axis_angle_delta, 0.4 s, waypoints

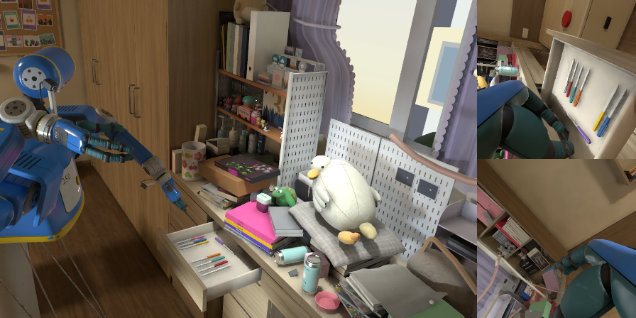R 364 -344 725, 93 33 -17, 32 -94 -12, 96, tips 15 -12 123, 21 106 124, 4 106 125. L 473 322 162, 49 26 -83, -42 91 3, 6, tips 15 -31 125, 16 -61 125, 7 -43 74. Base. Camera 523 -1159 1034, 11 91 -39, 99 -9 6

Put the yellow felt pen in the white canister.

right position: 0.0 0.0 0.0; rotation: 0.19 -0.94 0.28 0.1
left position: -0.1 -7.2 -11.6; rotation: -0.52 0.86 -0.01 13.9; gripper: 0.6; thumb: -0.1 0.0 0.0; index: 0.0 0.0 0.0; middle: -0.1 0.0 0.0
base: 0.0 0.0 0.0
